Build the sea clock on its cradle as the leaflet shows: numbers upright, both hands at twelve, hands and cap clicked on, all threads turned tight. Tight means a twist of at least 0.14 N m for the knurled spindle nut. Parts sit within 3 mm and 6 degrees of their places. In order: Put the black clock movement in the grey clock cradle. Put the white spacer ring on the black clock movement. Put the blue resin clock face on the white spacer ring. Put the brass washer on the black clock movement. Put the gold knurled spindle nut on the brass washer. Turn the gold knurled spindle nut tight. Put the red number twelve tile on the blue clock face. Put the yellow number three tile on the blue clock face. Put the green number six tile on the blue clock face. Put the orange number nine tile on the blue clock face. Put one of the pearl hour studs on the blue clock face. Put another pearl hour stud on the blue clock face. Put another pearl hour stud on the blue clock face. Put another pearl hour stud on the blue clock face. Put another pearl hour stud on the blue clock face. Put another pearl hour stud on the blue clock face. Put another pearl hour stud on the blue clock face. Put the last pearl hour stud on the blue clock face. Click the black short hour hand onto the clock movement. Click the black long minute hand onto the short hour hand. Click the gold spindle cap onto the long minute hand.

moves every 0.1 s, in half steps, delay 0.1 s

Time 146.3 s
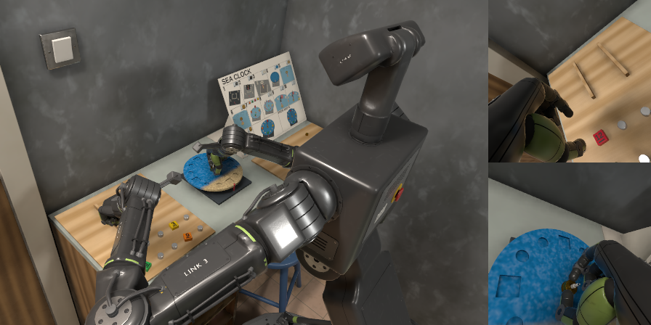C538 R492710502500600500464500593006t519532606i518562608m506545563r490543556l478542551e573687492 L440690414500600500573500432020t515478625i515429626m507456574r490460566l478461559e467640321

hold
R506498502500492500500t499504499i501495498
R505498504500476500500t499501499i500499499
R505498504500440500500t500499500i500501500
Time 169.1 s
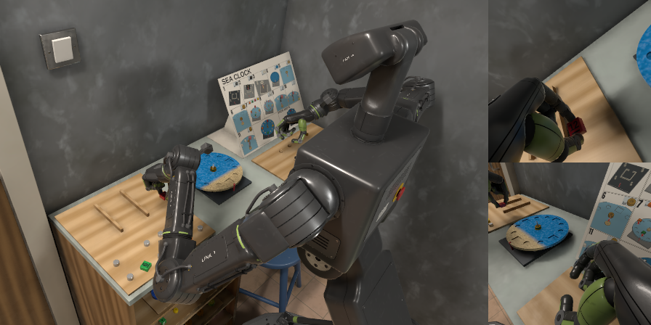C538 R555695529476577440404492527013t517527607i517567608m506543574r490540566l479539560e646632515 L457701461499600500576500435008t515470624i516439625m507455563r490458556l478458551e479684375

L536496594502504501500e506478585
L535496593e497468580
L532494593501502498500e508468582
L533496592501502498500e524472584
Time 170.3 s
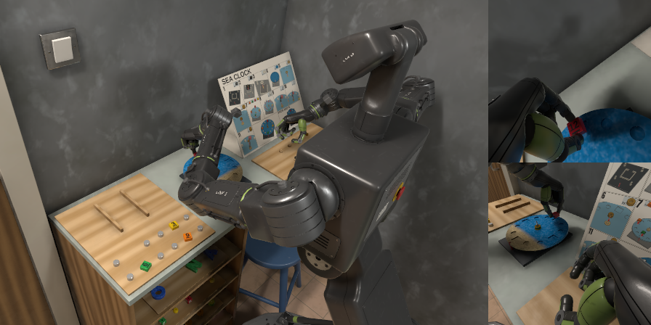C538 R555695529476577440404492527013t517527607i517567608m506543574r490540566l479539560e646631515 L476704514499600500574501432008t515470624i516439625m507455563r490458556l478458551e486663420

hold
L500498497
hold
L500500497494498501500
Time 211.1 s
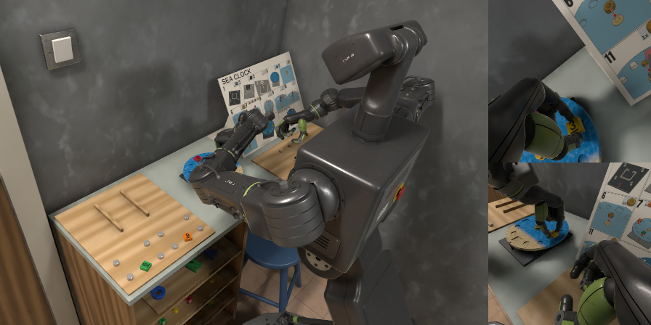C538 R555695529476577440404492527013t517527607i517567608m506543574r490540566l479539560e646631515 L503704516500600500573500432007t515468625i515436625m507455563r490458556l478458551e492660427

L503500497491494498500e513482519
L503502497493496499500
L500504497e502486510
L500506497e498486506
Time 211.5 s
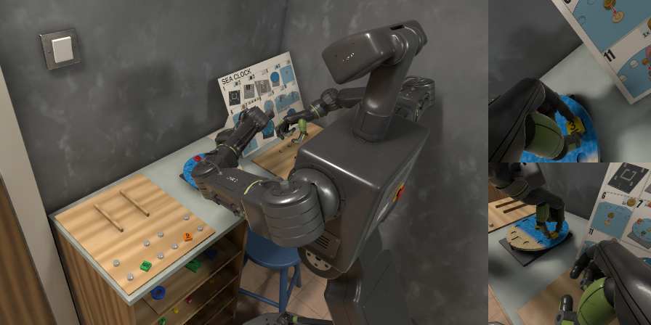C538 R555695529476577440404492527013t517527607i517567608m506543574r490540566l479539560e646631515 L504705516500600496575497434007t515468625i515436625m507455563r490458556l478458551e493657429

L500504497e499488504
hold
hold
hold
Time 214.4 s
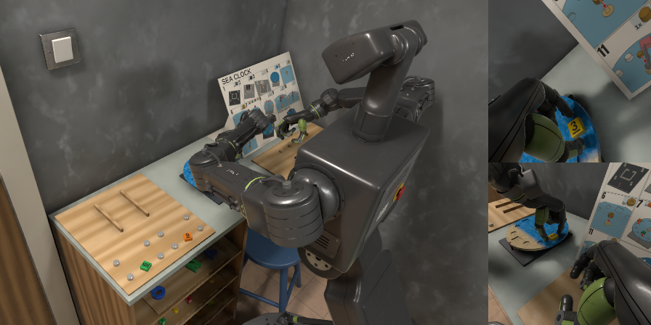C538 R555695529476577440404492527013t517527607i517567608m506543574r490540566l479539560e646631515 L503706516496600494572499430021t515478624i515428625m507456567r490458559l478460553e491652430

Lm499500506r500502505l501501505
Li500498501r500501504
L501486496t500499500i500499501l500500502
L499464494i500500501r500500502
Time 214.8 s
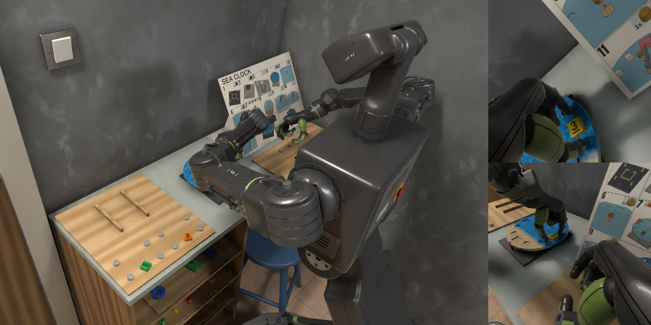C538 R555695529476577440404492527013t517527607i517567608m506543574r490540566l479539560e646631515 L503706515496600494572499430023t515478625i515424625m506456573r490460565l479461558e491652430

L489452478i500505500
L476452447500498500500i500506500e446474471
L464464421501494498500e427474453
L458480406501490498500e429488442
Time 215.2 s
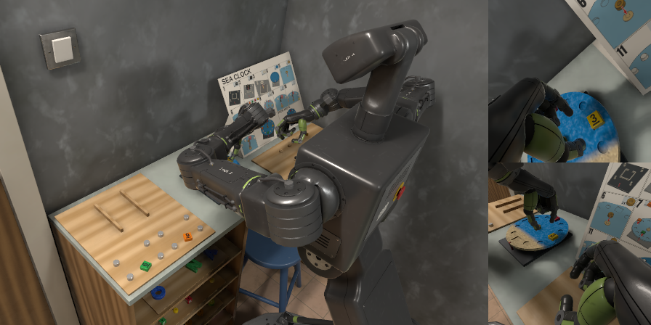C538 R555695529476577440404492527013t517527607i517567608m506543574r490540566l479539560e646631515 L500697508496600495572499431020t515478624i515428626m506456574r490460566l479461559e484649427

L457494400501488498500e436504432
L457500400501488498500e445508429
L456504402500488500500e450510425
L455506401500486500500e455510422
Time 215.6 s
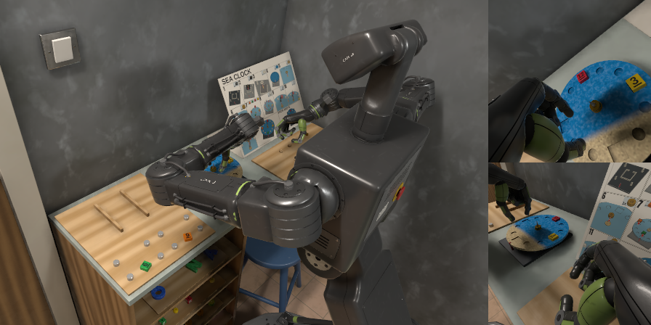C538 R555695529476577440404492527013t517527607i517567608m506543574r490540566l479539560e646631515 L490696488497600496578500437020t515478624i515429626m506456574r490460566l479461559e469648412

L456506399500486497500e459508417
L456506399500486497500e463506413
L456506399501486498500e468502409
L456506402500488500500
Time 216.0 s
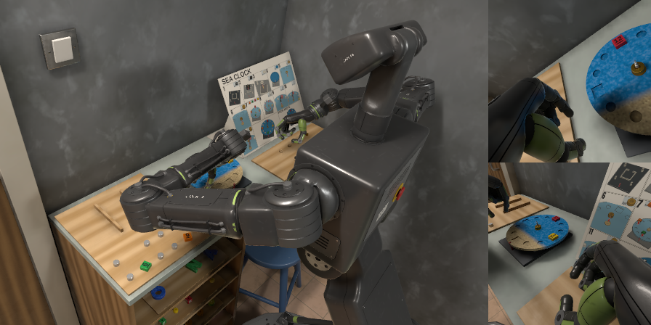C538 R555695529476577440404492527013t517527607i517567608m506543574r490540566l479539560e646632515 L481697467499600497584500446020t515478624i515429626m506456574r490460566l479461559e459650393

L456506402500488500500
L456506402501486498500
L456506402501486498500e491486397
L458506403500488500500e497480397
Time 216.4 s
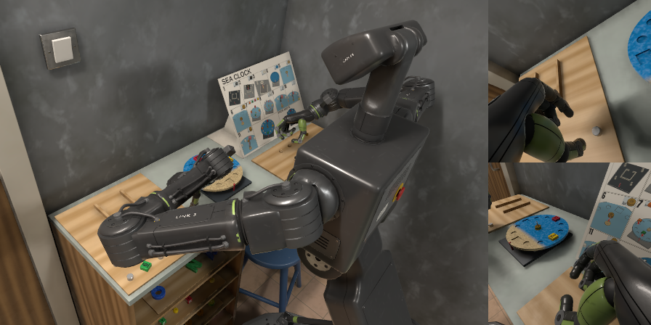C538 R555695529476577440404492527013t517527607i517567608m506543574r490540566l479539560e646632515 L471699446499600498589500454020t515478624i515429626m506456574r490460566l479461559e455650371

L458506403500488500500e508486390
L457506400503486500500
L456506402503488500500
L458504403501492498500
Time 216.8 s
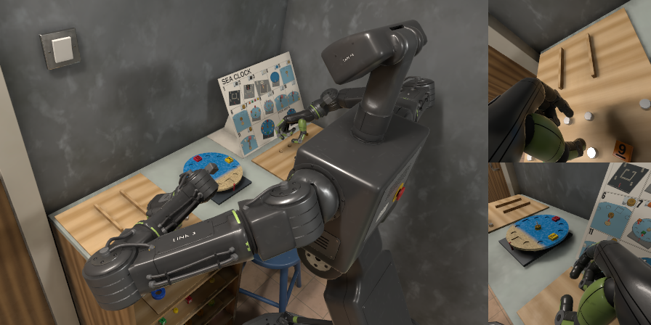C538 R555695529476577440404492527013t517527607i517567608m506543574r490540566l479539560e646632515 L461701425499600500593500463020t515478624i515429626m506456574r490460566l479461559e456646347

L460510410500494500500
L465520420
L474530440
L485538467
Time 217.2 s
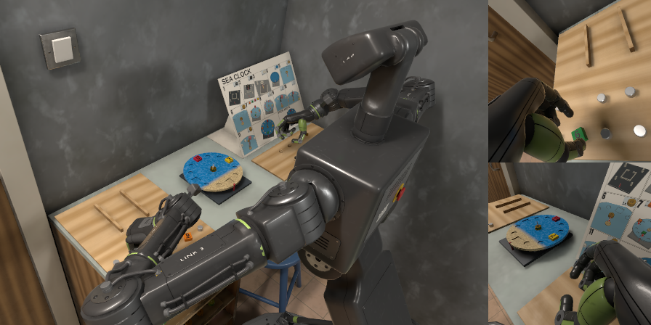C538 R555695529476577440404492527013t517527607i517567608m506543574r490540566l479539560e646632515 L453704406500600500594500466020t515478624i515429626m506456574r490460566l479461559e463638325

L496532489
L500516497
hold
hold
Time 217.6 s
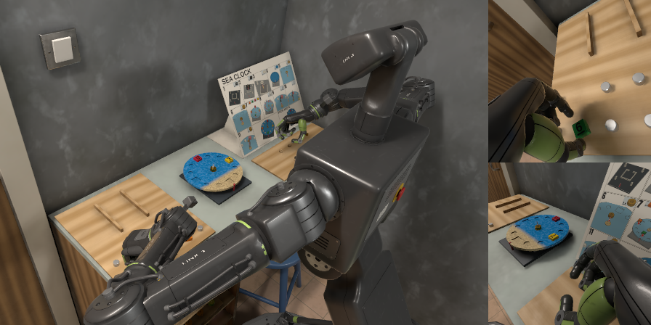C538 R555695529476577440404492527013t517527607i517567608m506543574r490540566l479539560e646632515 L452710404500600500594500466020t515478624i515429626m506456574r490460566l479461559e465638322

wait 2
L500498500e504510498
Le511522493
Le512522489
Le513524490
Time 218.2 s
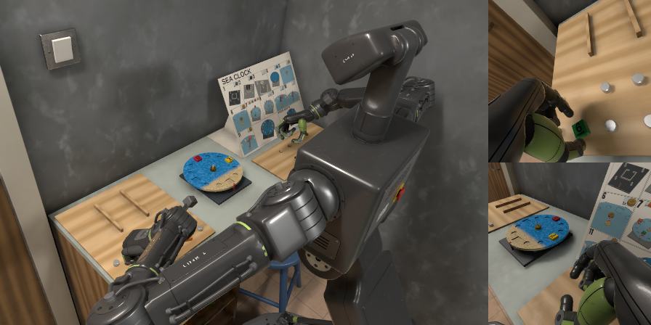C538 R555695529476577440404492527013t517527607i517567608m506543574r490540566l479539560e646632515 L452710404500600500594500466020t515478624i515429626m506456574r490460566l479461559e467640321

Le515526491
L500498500e515528491
Le516530493
Le518530491
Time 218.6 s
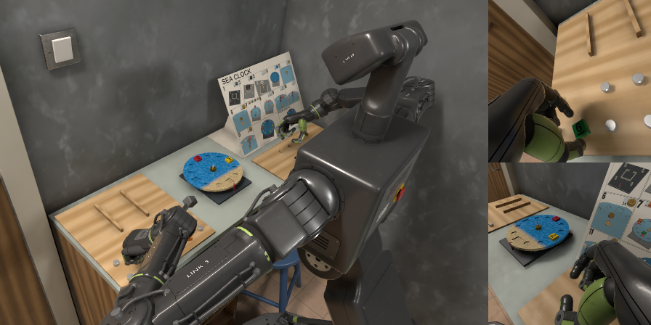C538 R555695529476577440404492527013t517527607i517567608m506543574r490540566l479539560e646632515 L452709404500600500594500466020t515478624i515429626m506456574r490460566l479461559e470646320

Le521534494
Le524538493
Le527542496
Le530546498
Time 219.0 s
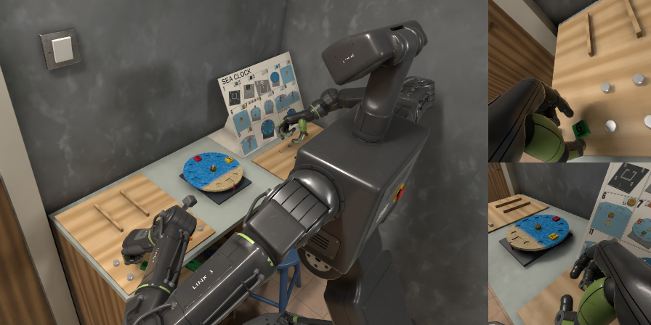C538 R555695529476577440404492527013t517527607i517567608m506543574r490540566l479539560e646632515 L452710404500600500594500466020t515478624i515429626m506456574r490460566l479461559e474653318

L498498499e534550499
Le538554500
Le545560506
L500498500e548564511
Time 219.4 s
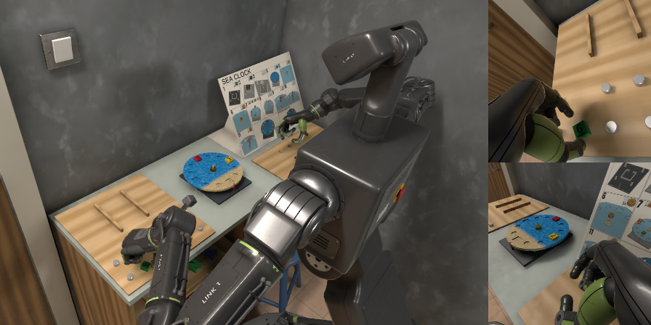C538 R555695529476577440404492527013t517527607i517567608m506543574r490540566l479539560e646632515 L452709404500600500594500466020t515478624i515429626m506456574r490460566l479461559e481664318

L500498497e544554513
Le525528507
hold
hold
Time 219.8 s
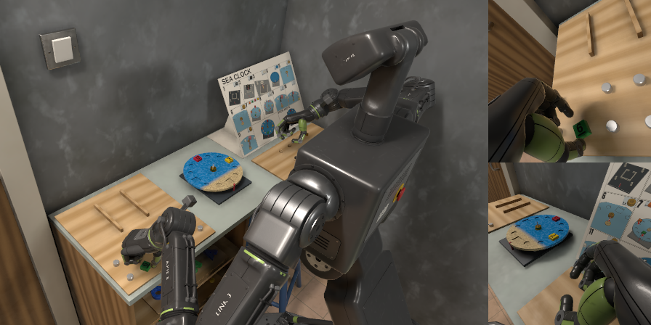C538 R555695529476577440404492527013t517527607i517567608m506543574r490540566l479539560e646632515 L452710404501600500594499466020t515478624i515429626m506456574r490460566l479461559e490674321

hold
L502506501502502501500
L502514501
L503518500
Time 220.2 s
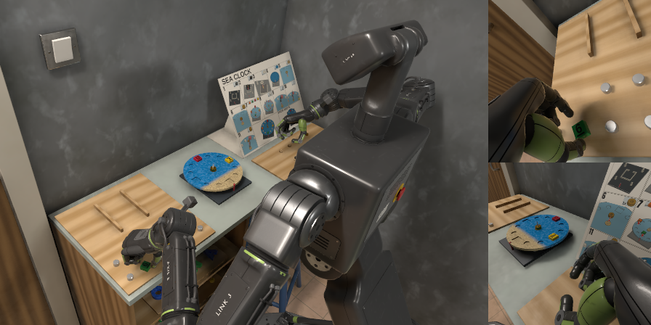C538 R555695529476577440404492527013t517527607i517567608m506543574r490540566l479539560e646632515 L452711404500600500594500465020t515478624i515429626m506456574r490460566l479461559e490674320

L501516498
L500510500
hold
hold
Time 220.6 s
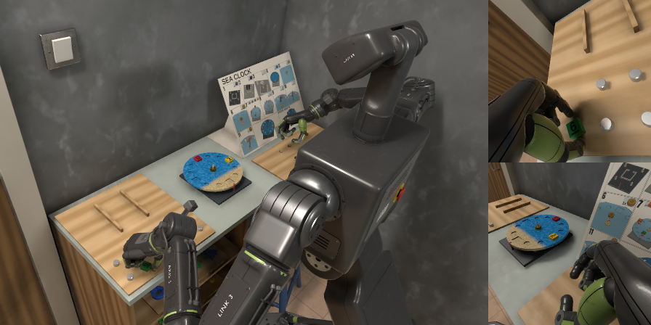C538 R555695529476577440404492527013t517527607i517567608m506543574r490540566l479539560e646632515 L452714404500600500594500465020t515478624i515429626m506456574r490460566l479461559e491675320

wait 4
L498500499
hold
hold
hold
Lt500495500i500507500
hold
Li500507500
Lt500495500i500507500
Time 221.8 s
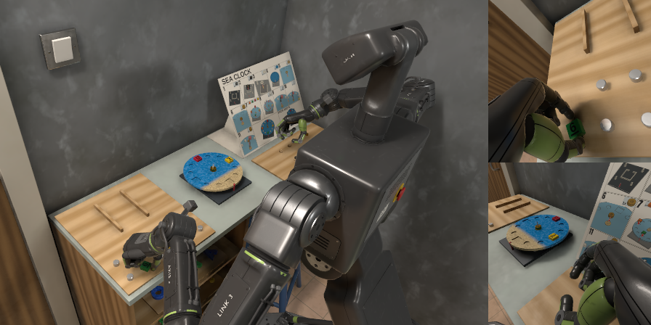C538 R555695529476577440404492527013t517527607i517567608m506543574r490540566l479539560e646632515 L452714404500600500594500465014t515474625i516434626m506456574r490460566l479461559e491675321

Li500507500
Lt499498500
Lt500495499i501507498r500500499
Lt501490497i502511496m500500497r500500497l500500498
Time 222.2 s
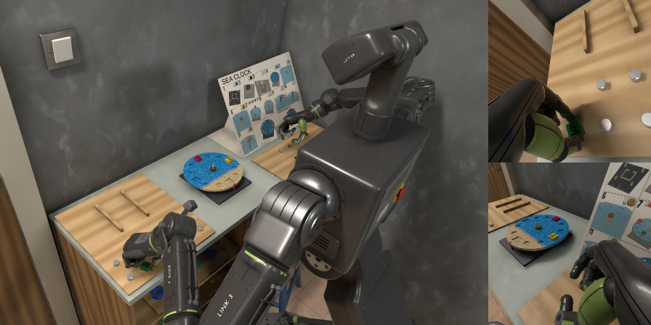C538 R555695529476577440404492527013t517527607i517567608m506543574r490540566l479539560e646632515 L452714404500600500594500465010t515472625i515438627m506456574r490460566l479461559e491675321

Lt501485496i502513495l501500497
Lm500500497r500500497
L501486498t501484496i502514496m500500497r500500497l501499497
L500466500m500500497r500500497
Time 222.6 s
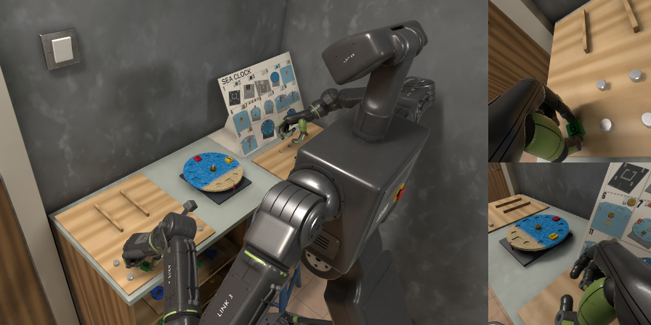C538 R555695529476577440404492527013t517527607i517567608m506543574r490540566l479539560e646632515 L452714404500600500594500465009t515472625i515440626m506456571r490460563l479461557e491675321

L507450514500502500500t502485496m500500497r500500497l500500498
L521442535500504500500i503515495m500500497r500500497l500500498
L534454559500506500500
L546476576500510500500m500500497r500499497l500499498
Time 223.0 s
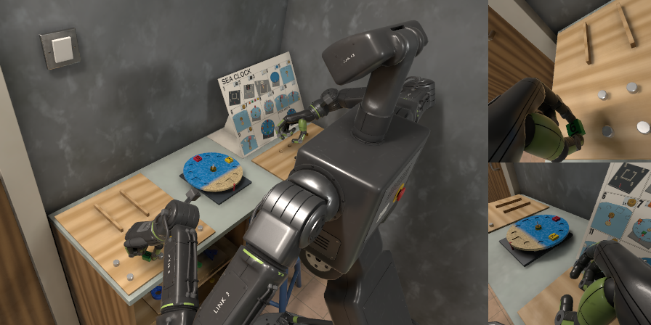C538 R555695529476577440404492527013t517527607i517567608m506543574r490540566l479539560e646632515 L454704408500600500593500464008t515471625i516440626m506456568r490460560l479460554e487676325

L553490587500514500500
L554496588500514500500m500500497
L556496587500514500500m500499498r499499499l500499499
L556496587501514498500
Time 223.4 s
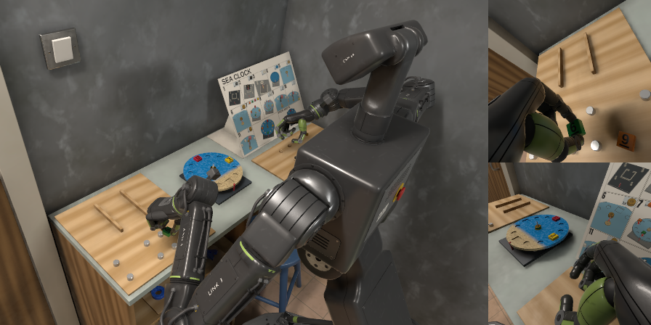C538 R555695529476577440404492527013t517527607i517567608m506543574r490540566l479539560e646632515 L465701427499600500590500456008t515471625i517440626m506456564r490459557l479459552e485686346

L556496587503512500500e502518595
L556496587503512500500r500498499
L556494587500514500500
L556494587500514500500
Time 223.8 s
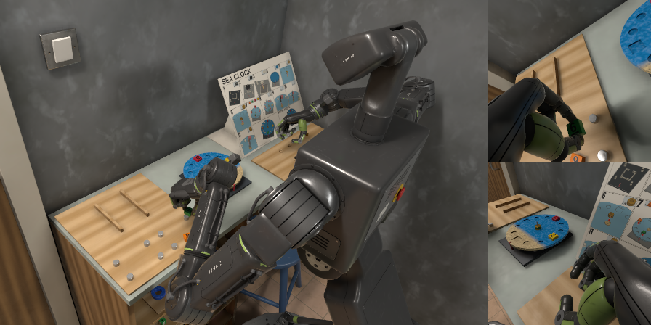C538 R555695529477577440404492527013t517527607i517567608m506543574r490540566l479539560e646632515 L477701446499600501585501447009t515471625i517440626m506455563r490458556l478458551e486690367

L554496588503514500500
L553496587503514500500
L554494586500514500500
L556494587500512500500t503485496i501514495e524482581
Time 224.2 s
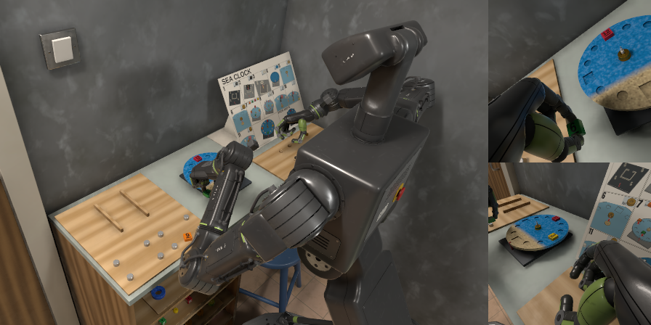C538 R555695529476577440404492527013t517527607i517567608m506543574r490540566l479539560e646632515 L489700466499600500579501439009t515471625i517440626m506455563r490457556l478458551e491690386

L554496583503510500500e524480574
L549502576503508500500e514474565
L537512556e498472547
L522524531e488478524
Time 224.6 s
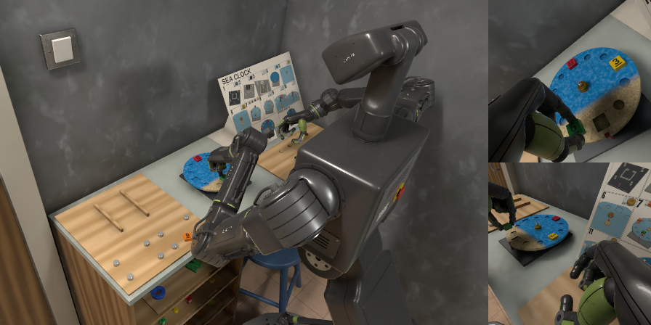C538 R555695529476577440404492527013t517527607i517567608m506543574r490540566l479539560e646632515 L501700485499600500574501433009t516471625i515440626m506455563r490457556l478458551e495686403

L510526510e489490507
L502514501
hold
hold
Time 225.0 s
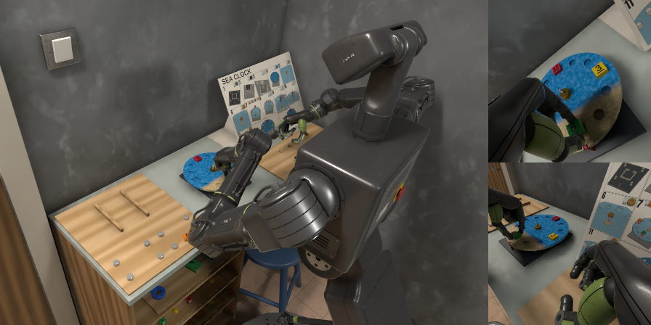C538 R555695529477577440404492527013t517527607i517567608m506543574r490540566l479539560e646632515 L504705489499600501574501432009t516471625i515440626m506455563r490457556l478458551e493683405

hold
hold
L501500496493504499500e494490508
L502502494487508500500
L503504497e487484510
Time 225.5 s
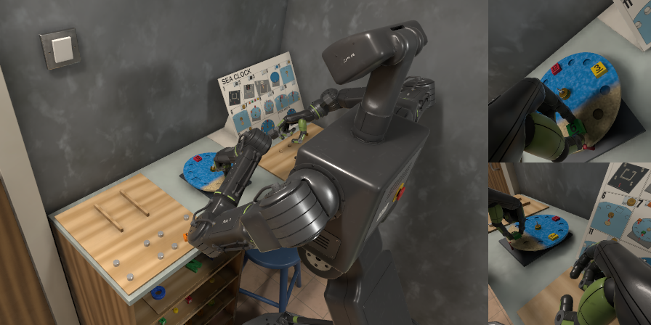C538 R555695529476577440404492527013t517527607i517567608m506543574r490540566l479539560e646632515 L504705489500600499573499432009t516471625i515440626m506455563r490457556l478458551e493682406

L501504498e485488506
L500504497t500485496e493494502
L500504497
L500502497
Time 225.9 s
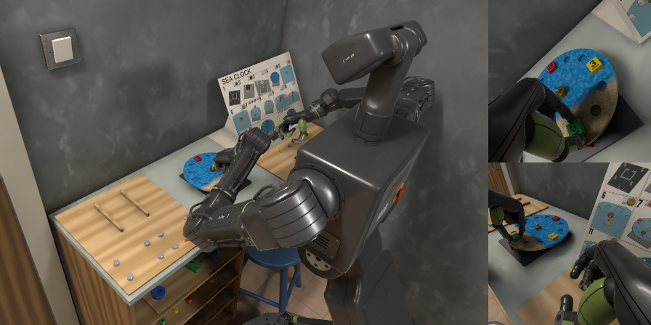C538 R555695529476577440404492527013t517527607i517567608m506543574r490540566l479539560e646632515 L504706489499600495571497430009t516471625i515440626m506455563r490457556l478458551e490680407

hold
hold
L498500496500498500500
L498500496500496500500
hold
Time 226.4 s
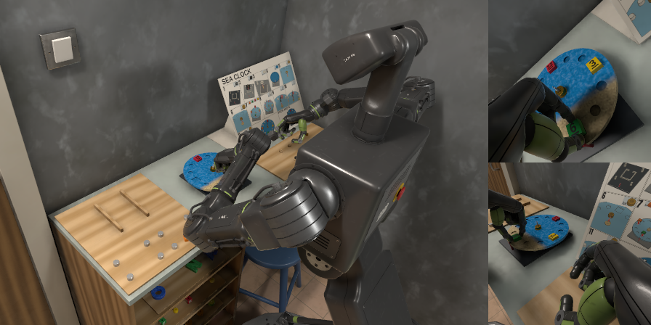C538 R555695529476577440404492527013t517527607i517567608m506543574r490540566l479539560e646632515 L504706489499600495572497430009t516471625i515440626m506455563r490457556l478458551e490680407

hold
L499502494
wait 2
L500502497t501489497i502511497
Lt500496499i500504499
Lt500501500i500499500
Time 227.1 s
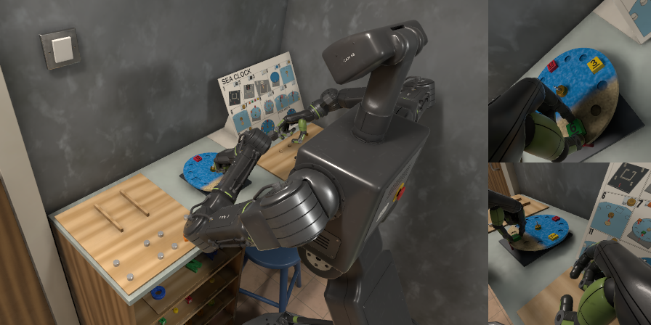C538 R555695529476577440404492527013t517527607i517567608m506543574r490540566l479539560e646632515 L504706489499600496572498431009t516472625i515440626m506455563r490457556l478458551e491680407

Lt500503500i499496500
Lt500504500i499494500
Lt500508499i499487499m500501505r500502504l501502502
L500500497i500486499m500500505r500501503l501503503
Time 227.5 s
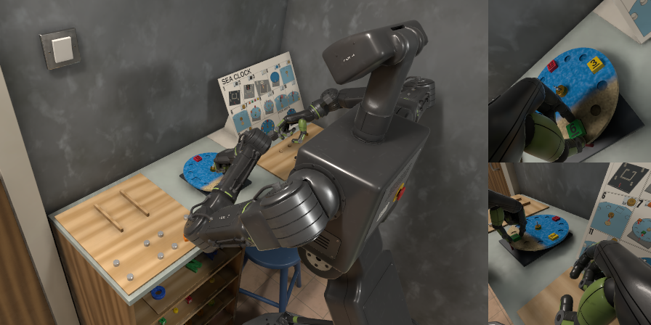C538 R555695529476577440404492527013t517527607i517567608m506543574r490540566l479539560e646632515 L504706489499600495572497431013t515475625i515439626m506455563r490457556l478458551e491680407

Lt500501500i500487500m500500505r500502507l500502505
L500498497500498500500i500492500m500500502r500501504
Lt500497500m500501505l500500502
L500494497i500498500r500500502l501500502
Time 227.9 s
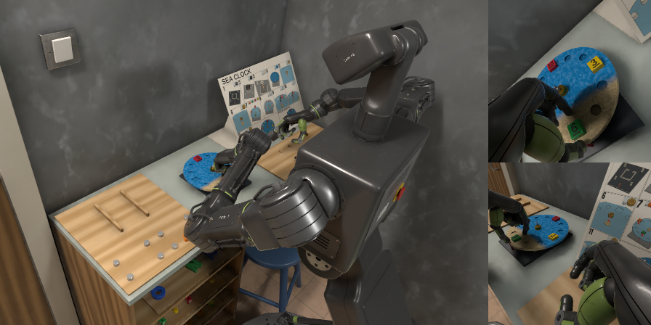C538 R555695529476577440404492527013t517527607i517567608m506543574r490540566l479539560e646632515 L504706489499600495573497431024t515479625i515425625m506455569r490459562l478461556e491680407

L498476496i500501501m500501504r500500502
L496458489500502500500i500504501r500500502e478476511
L486458463500508500500i500505500m500500501r500500502l500500502e453474485
L471470435501516498500i500505500e442490447
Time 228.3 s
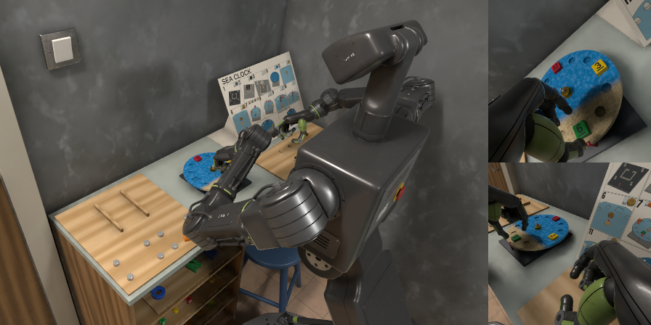C538 R555695529476577440404492527013t517527607i517567608m506543574r490540566l479539560e646632515 L504702488499600495573497431022t515478624i515424626m506457574r490459564l479461558e489678408

L460488413501520498500r500501501e443504415
L455500404501522498500
L456504402501524498500
L458506403501526498500
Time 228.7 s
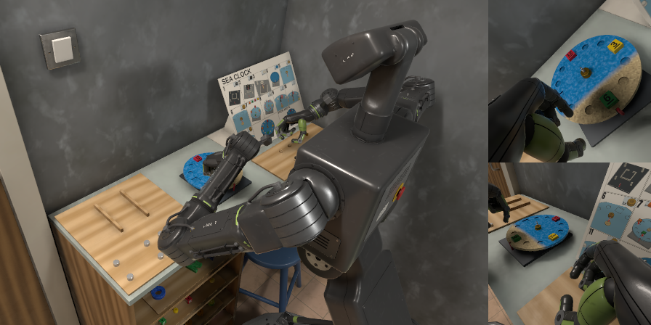C538 R555695529476577440404492527013t517527607i517567608m506543574r490540566l479539560e646631515 L496699471499600497563498422020t515478624i515429626m506456574r490460566l479461559e476678390

L456506405503526500500
L455506404503524500500
L455506404501524498500
L458508406501522498500
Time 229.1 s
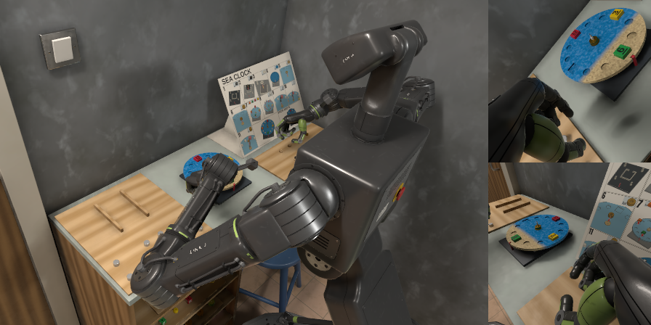C538 R555695529476577440404492527013t517527607i517567608m506543574r490540566l479539560e646632515 L487700454499600499549499413020t515478624i515429626m506456574r490460566l479461559e469674362

L462516417501516498500
L469526431501508498500
L479534457
L491536480
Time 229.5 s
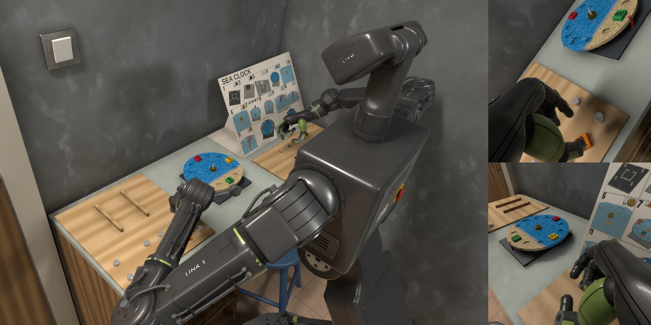C538 R555695529476577440404492527013t517527607i517567608m506543574r490540566l479539560e646632515 L477704433500600500536500407020t515478624i515429626m506456574r490460566l479461559e468663336

L498524493
L500508497
hold
hold
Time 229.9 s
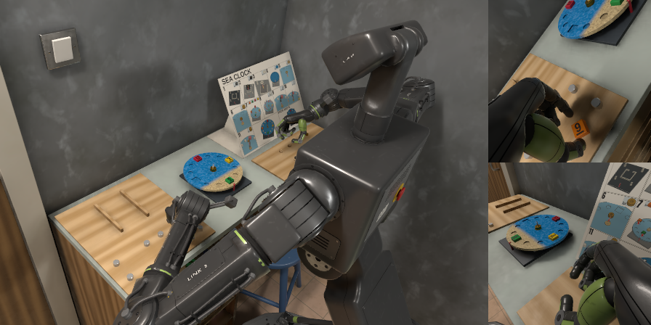C538 R555695529476577440404492527013t517527607i517567608m506543574r490540566l479539560e646632515 L476710431500600500536500407020t515478624i515429626m506456574r490460566l479461559e470663332

L498508499500502500500
L499516502
L499516502
L500514500
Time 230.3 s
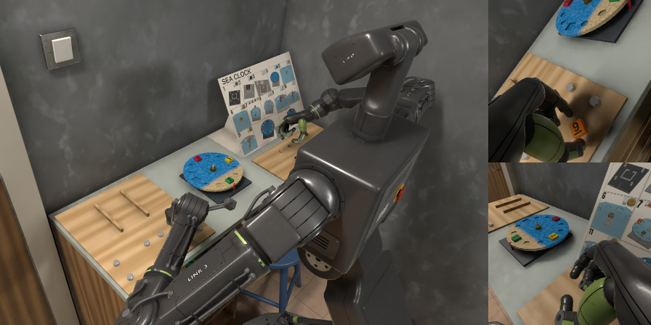C538 R555695529476577440404492527013t517527607i517567608m506543574r490540566l479539560e646632515 L476712431500600499535499406020t515478624i515429626m506456574r490460566l479461559e470663333

L500508497
L500502497
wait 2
Lt500496500i500505500
hold
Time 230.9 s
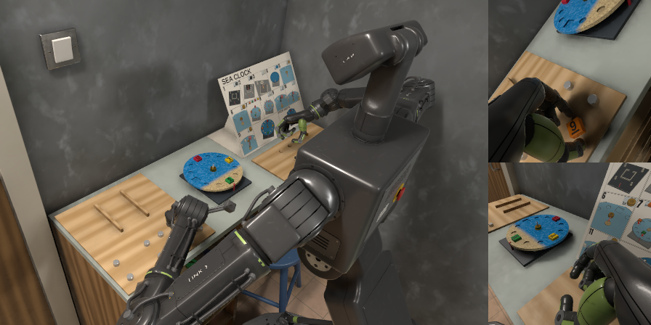C538 R555695529476577440404492527013t517527607i517567608m506543574r490540566l479539560e646632515 L476714431500600499535499406020t515478624i515429626m506456574r490460566l479461559e471664333

Li500506500
Lt500496500i500506500
Li500506500
Lt499496500i500506500
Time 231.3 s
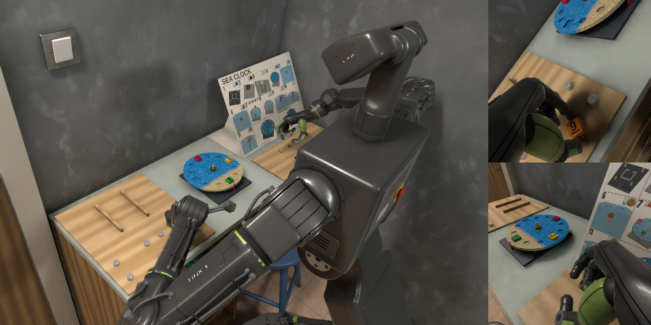C538 R555695529476577440404492527013t517527607i517567608m506543574r490540566l479539560e646632515 L476714431500600499535499406012t515473624i515435626m506456574r490460566l479461559e471664333

Lt499500500i500503499
Lt500495499i501507498m500500499r500500499l500500499
Lt502489497i502511496m500500497r500500497l501500497
Lt502486496i502512496
